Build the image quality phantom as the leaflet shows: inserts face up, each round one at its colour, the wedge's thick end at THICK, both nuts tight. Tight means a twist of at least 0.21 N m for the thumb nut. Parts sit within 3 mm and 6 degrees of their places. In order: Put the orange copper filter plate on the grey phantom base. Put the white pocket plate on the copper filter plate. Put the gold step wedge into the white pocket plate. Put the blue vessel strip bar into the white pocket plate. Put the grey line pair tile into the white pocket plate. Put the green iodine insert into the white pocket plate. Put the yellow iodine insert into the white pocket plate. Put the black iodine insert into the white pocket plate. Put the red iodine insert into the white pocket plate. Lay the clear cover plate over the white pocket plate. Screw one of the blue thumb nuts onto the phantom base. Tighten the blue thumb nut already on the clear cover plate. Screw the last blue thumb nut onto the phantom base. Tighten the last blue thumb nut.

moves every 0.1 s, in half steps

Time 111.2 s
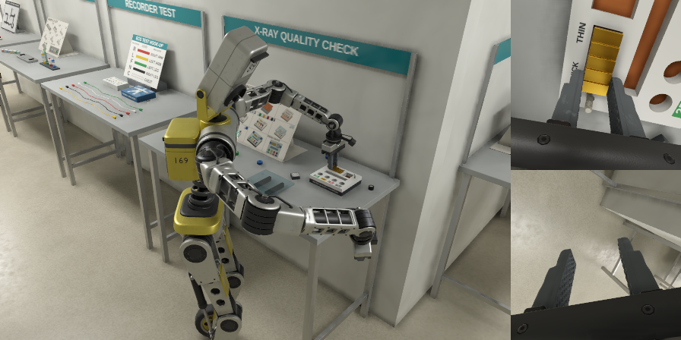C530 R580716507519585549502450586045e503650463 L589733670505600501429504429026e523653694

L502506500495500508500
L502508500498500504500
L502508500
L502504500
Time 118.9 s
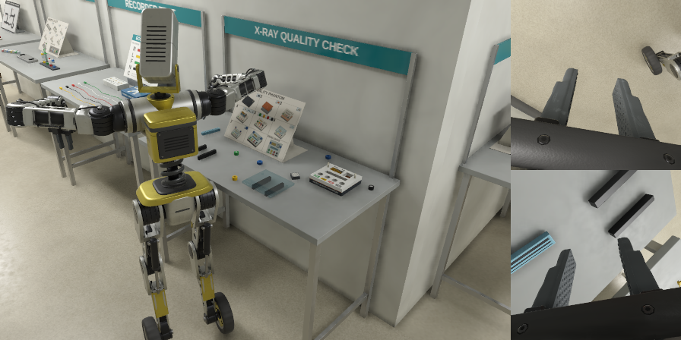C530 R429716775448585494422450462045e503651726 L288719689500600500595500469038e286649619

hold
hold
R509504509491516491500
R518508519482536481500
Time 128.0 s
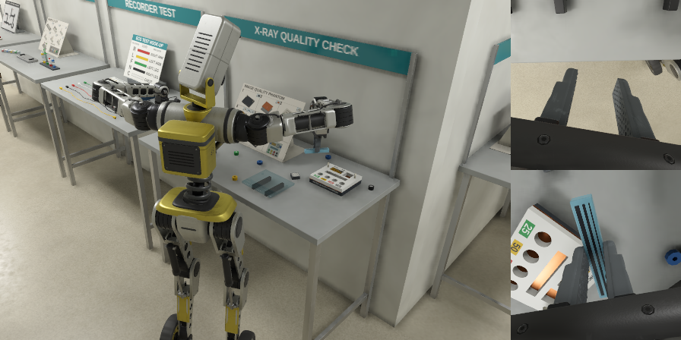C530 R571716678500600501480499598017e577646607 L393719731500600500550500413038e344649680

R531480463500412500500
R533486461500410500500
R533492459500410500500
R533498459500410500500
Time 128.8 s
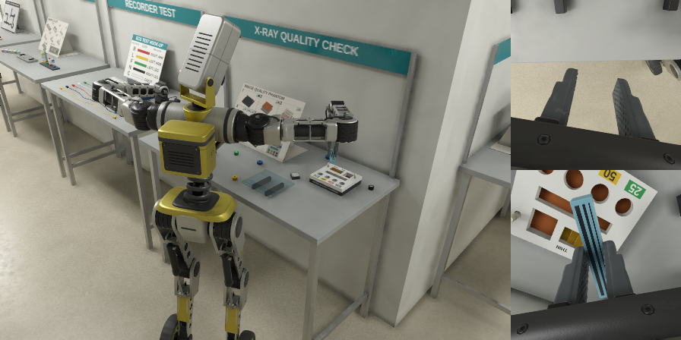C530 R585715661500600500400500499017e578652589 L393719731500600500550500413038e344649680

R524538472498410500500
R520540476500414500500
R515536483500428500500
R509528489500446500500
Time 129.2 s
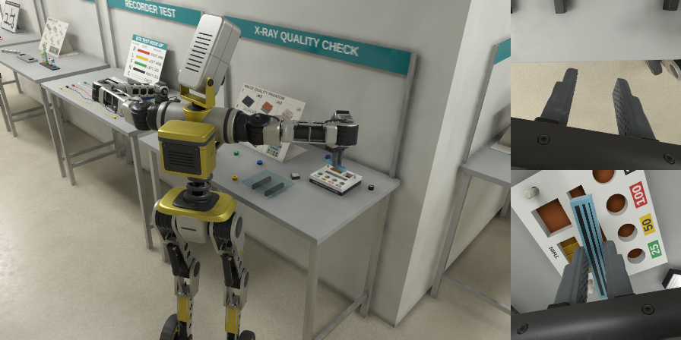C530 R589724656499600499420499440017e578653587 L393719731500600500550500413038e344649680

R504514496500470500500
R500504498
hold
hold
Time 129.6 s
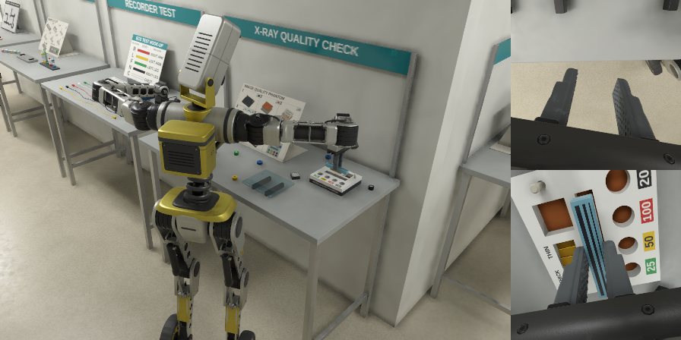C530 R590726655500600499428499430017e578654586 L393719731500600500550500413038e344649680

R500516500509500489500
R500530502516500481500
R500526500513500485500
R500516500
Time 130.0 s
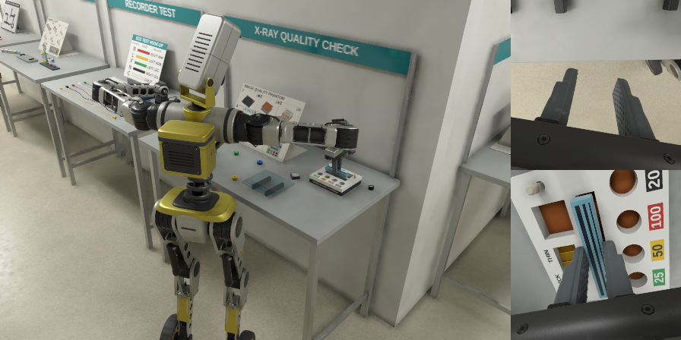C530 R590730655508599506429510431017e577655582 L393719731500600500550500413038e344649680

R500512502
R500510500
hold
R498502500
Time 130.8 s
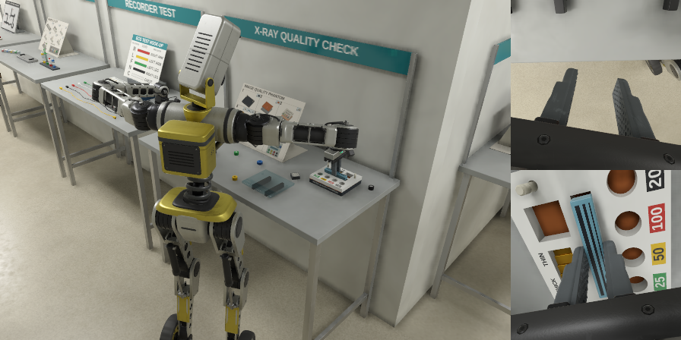C530 R589733655508599507429511431017e577655584 L393719731500600500550500413038e344649680

R500504502489500515500
R502506500491500511500
R502510500
R504512498498500500500
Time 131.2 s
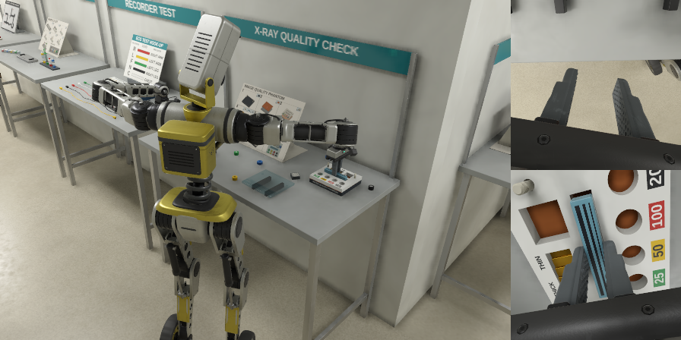C530 R589733656499600501429500430017e578654588 L393719731500600500550500413038e344649680

R504512498
hold
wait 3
R502506498
hold
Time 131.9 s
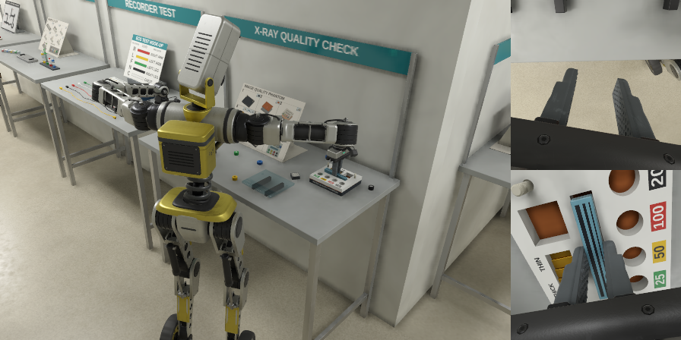C530 R590734656498600501429500430017e578654588 L393719731500600500550500413038e344649680

R502506496
hold
R504506496
hold
R504506498
hold
R504506500
hold
R502506502
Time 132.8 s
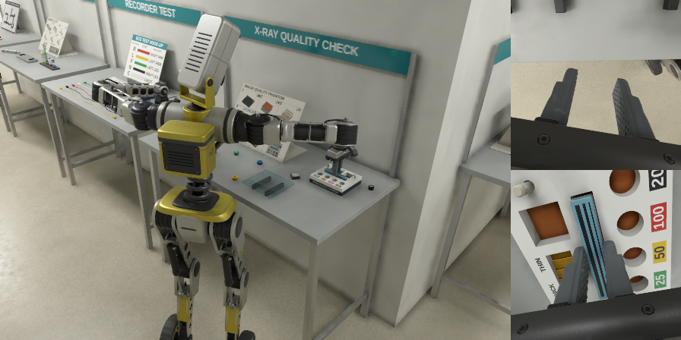C530 R590734655498600501429499430017e578654589 L393719731500600500550500413038e344649680

R500506500
hold
R500506500
R498506498
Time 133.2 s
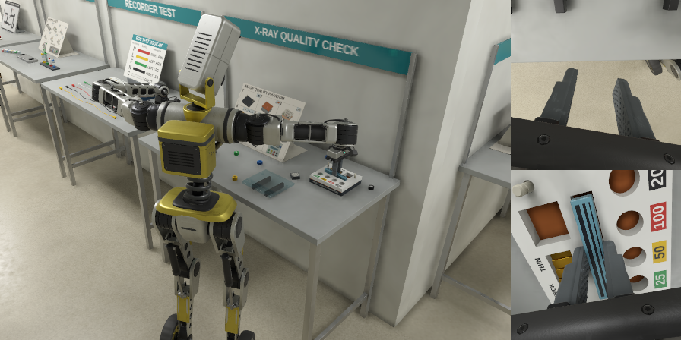C530 R590734656498600501428500430017e578654588 L393719731500600500550500413038e344649680

hold
R500506496
R502506496
R502506498
hold
R502508498
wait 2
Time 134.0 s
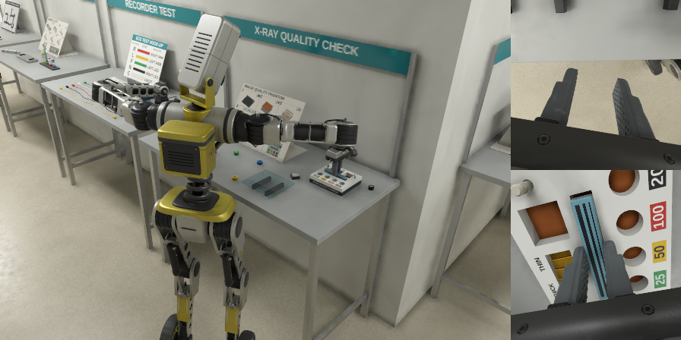C530 R590734656498600501428500430017e578655588 L393719731500600500550500413038e344649680

hold
R502506498
R500506496
R499506494
R501506492
R503506494
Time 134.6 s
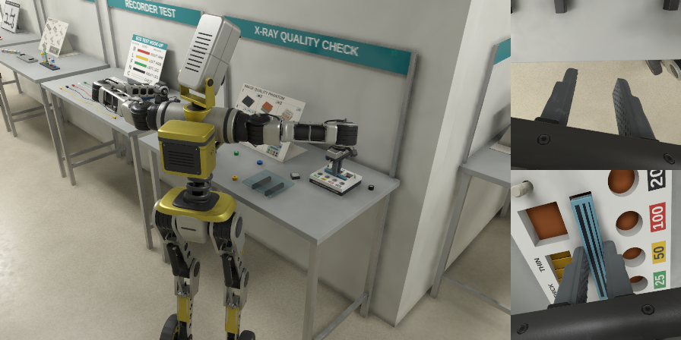C530 R590734655499600502429500430017e578655588 L393719731500600500550500413038e344649680

R506506496
R506506497
R504502502
R502498504
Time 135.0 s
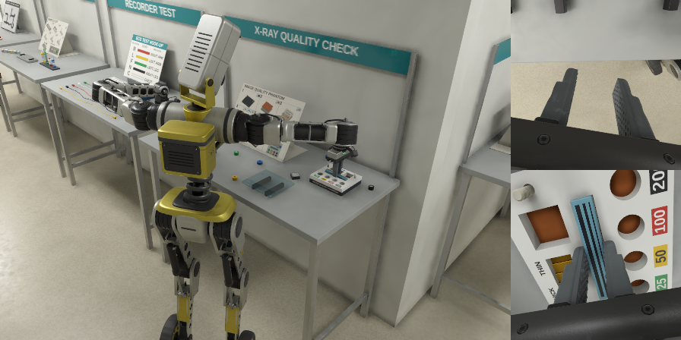C530 R590735655499600500429499430017e578655589 L393719731500600500550500413038e344649680

R501498506
R499500506
R496500504
R494500503
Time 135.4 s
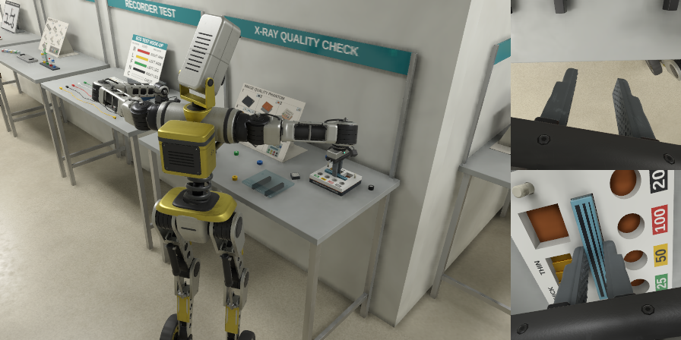C530 R590735656499600500428500430017e578655589 L393719731500600500550500413038e344649680

hold
R496498498
R496498496
R498500496
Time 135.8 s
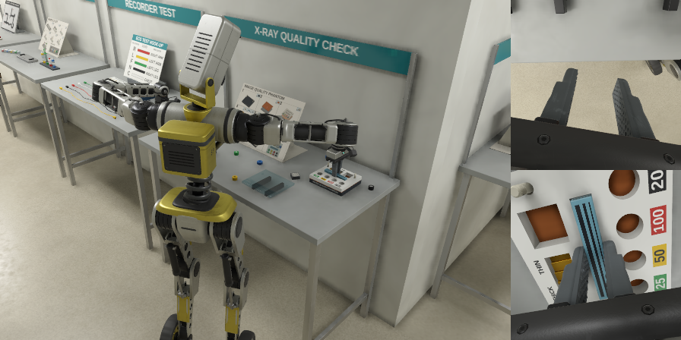C530 R590735655500600500428500430017e578655588 L393719731500600500550500413038e344649680

R500500498
R502500500
R502502500
hold
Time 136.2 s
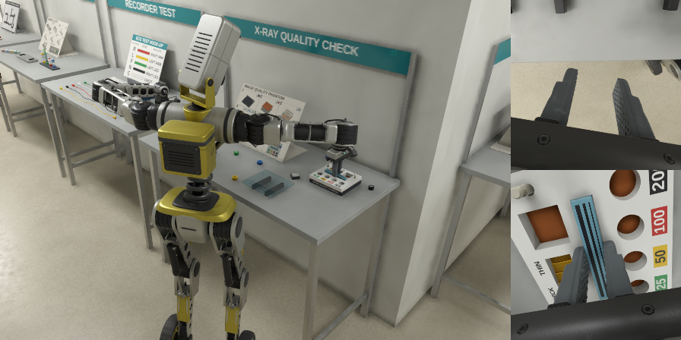C530 R590735655499600500428500430017e578655589 L393719731500600500550500413038e344649680

R500502500
hold
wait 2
R500500500500500500540
R500500500500500500540
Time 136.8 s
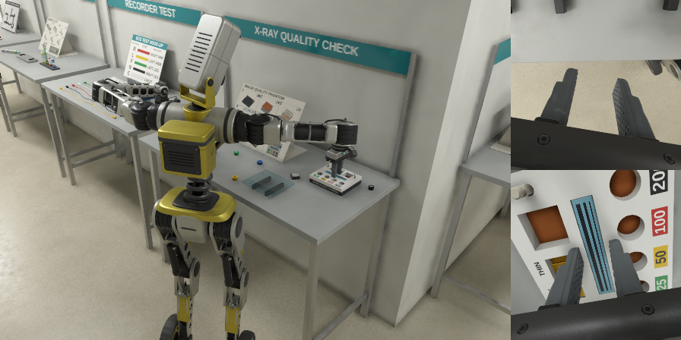C530 R590735655499600500428500430028e578655589 L393719731500600500550500413038e344649680

R500500500500500500532
hold
R500494500
R500482500
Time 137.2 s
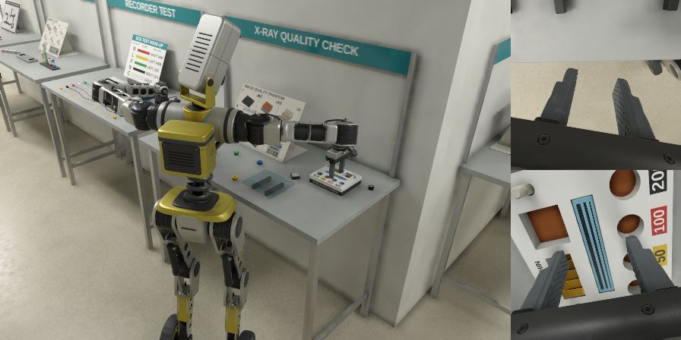C530 R590734655499600500428500430060e578655589 L393719731500600500550500413038e344649680

R490470503500496500500
R471460509500490500500
R443460513500474500500
R417470519500452500500
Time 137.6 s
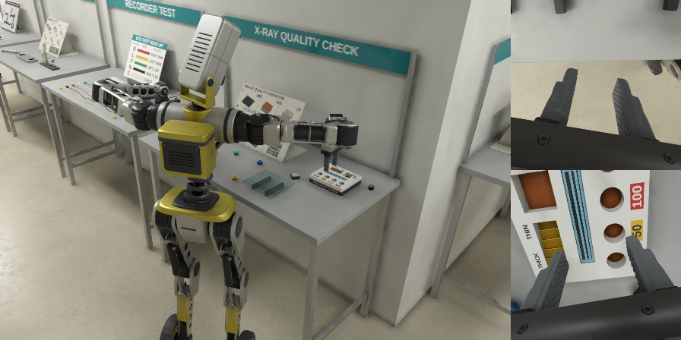C530 R581726657499600500440500420060e578654587 L393719731500600500550500413038e344649680

R400482525498440500500
R394494527498436500500
R396504525500434500500e502486550 Le500500498
R396510525500434500500
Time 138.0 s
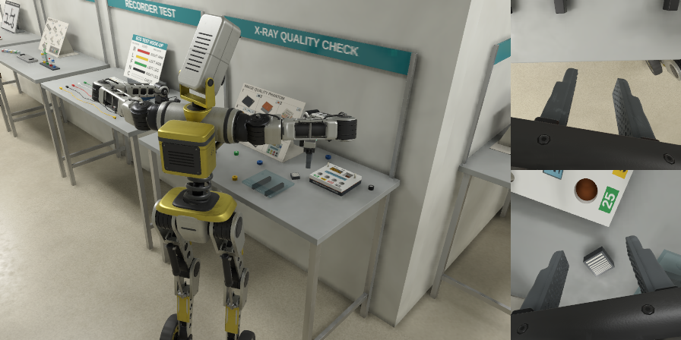C530 R557725663500600500486500401060e578652595 L393719731500600500550500413038e344649680

R408514524500442500500
R427518518500454500500
R453514510500472502500
R480506504500488502500
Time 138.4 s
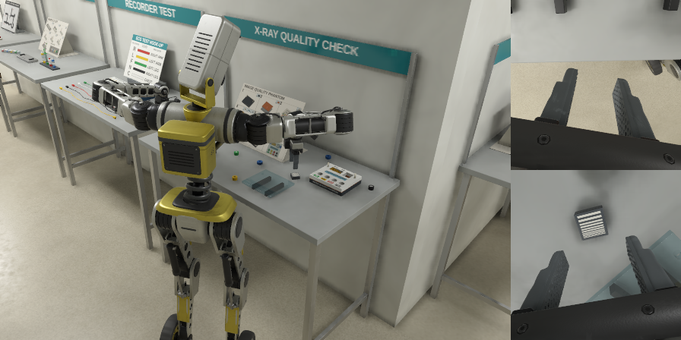C530 R543728666500600499516499401060e578651607 L393719731500600500550500413038e344649680

hold
hold
hold
R514532501
R524562502
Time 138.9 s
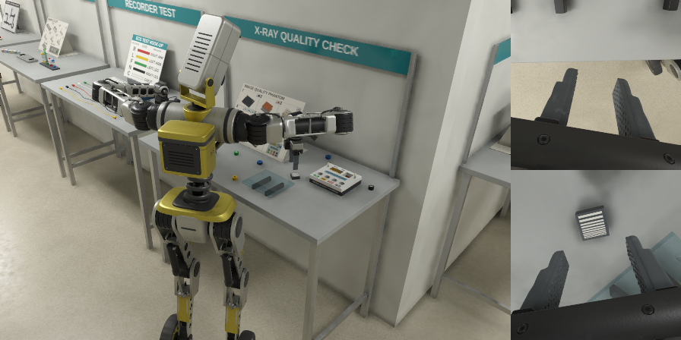C530 R545731667500600500516500401060e578652607 L393719731500600500550500413038e344649680

R518560500
R506544499
R500528498
R500518500
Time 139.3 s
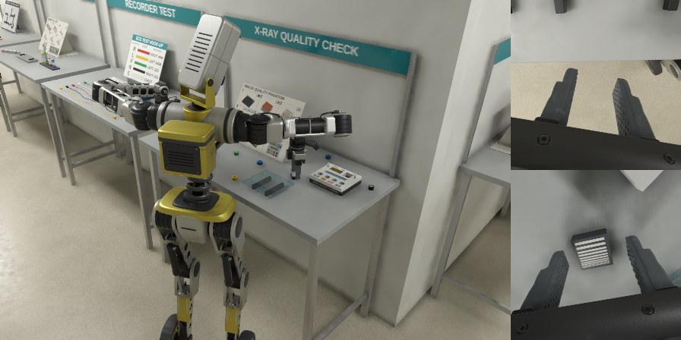C530 R547741667500600499516499401060e577655609 L393719731500600500550500413038e344649680

hold
R500502500
hold
hold
R498498504
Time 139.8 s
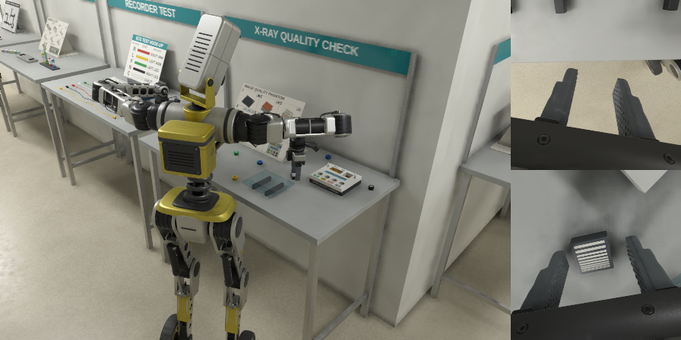C530 R547743667500600500516500401060e577656610 L393719731500600500550500413038e344649680

R497498506500502500500
hold
hold
hold
R500500500500500500460
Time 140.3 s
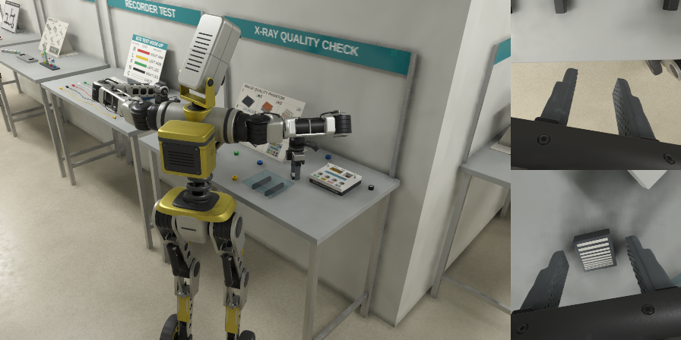C530 R546742667500600500515500401060e577656610 L393719731500600500550500413038e344649680

R500500500500500500460
R500500500500500500460
R500500500500500500465
hold
hold
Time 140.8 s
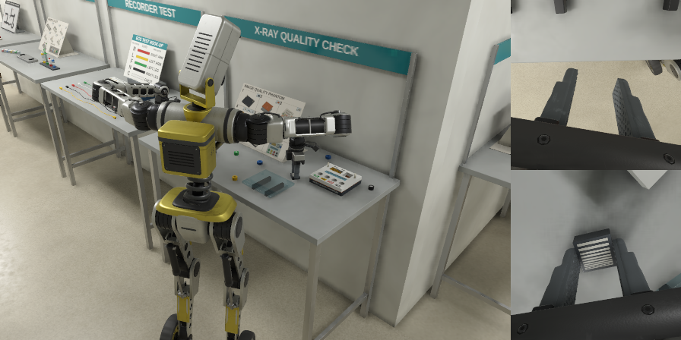C530 R546742667500600500515500401035e577656610 L393719731500600500550500413038e344649680

R500492500
R500482500
R504466500500506500500
R510450497500520500500e502480480 Le500502500
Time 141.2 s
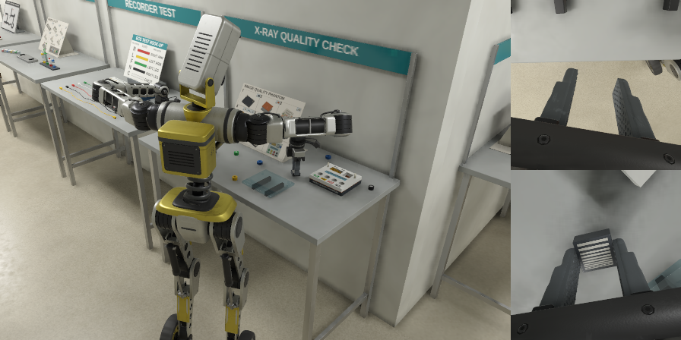C530 R547737667500600500511500401035e578655609 L393719731500600500550500413038e344649680

R518446496500544500500
R522452496498570500500
R526460494498584500500
R532464493500588500500
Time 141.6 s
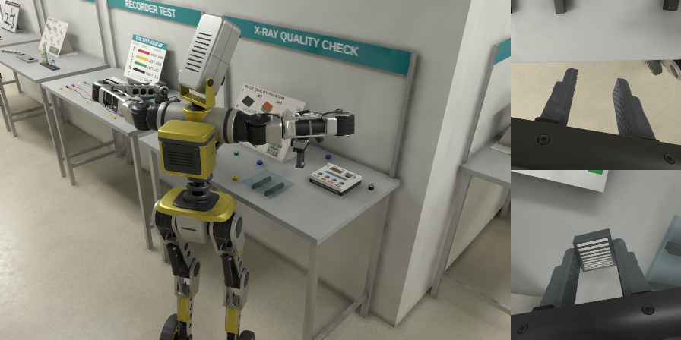C530 R551727666500600499466499406035e578652603 L393719731500600500550500413038e344649680

R538468493500588500500
R540472493500588500500
R542476492500588500500
R543480490500588500500
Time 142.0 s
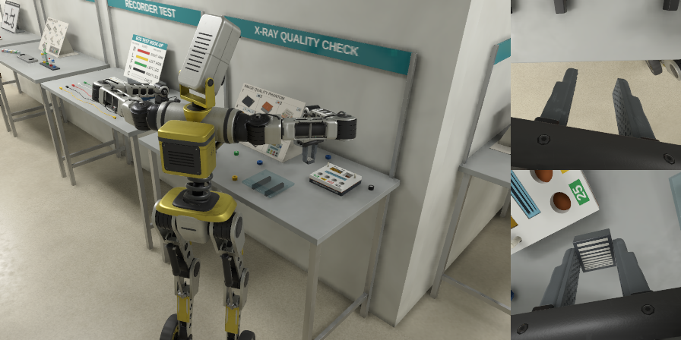C530 R561720664499600500410499456035e578652596 L393719731500600500550500413038e344649680

R545482490500590498500
R547486492500590498500e496496482
R549490492500588500500e496494482
R547494490500588500500
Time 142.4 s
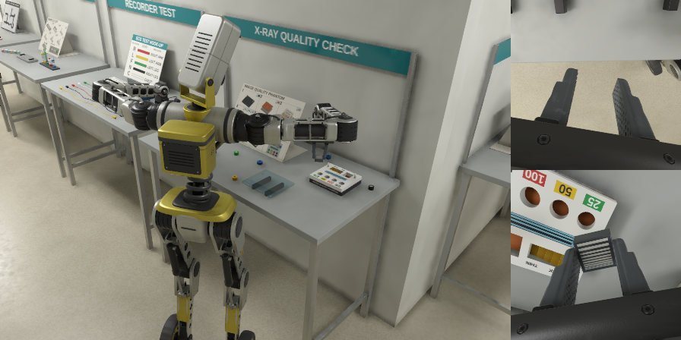C530 R572717662499600501403499523035e578652592 L393719731500600500550500413038e344649680

R547496490500588500500
R549498490500588500500
R549500490500588500500
R547504490500588500500
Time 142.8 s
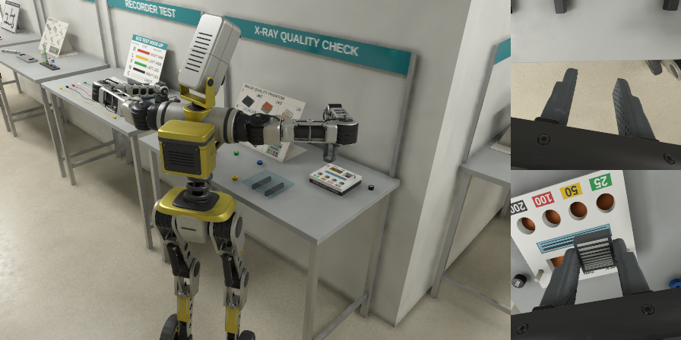C530 R583717660499600501439499580035e578653589 L393719731500600500550500413038e344649680

R547506492500588500500
R547508490498588498500
R547512490498590498500
R547514492500590500500
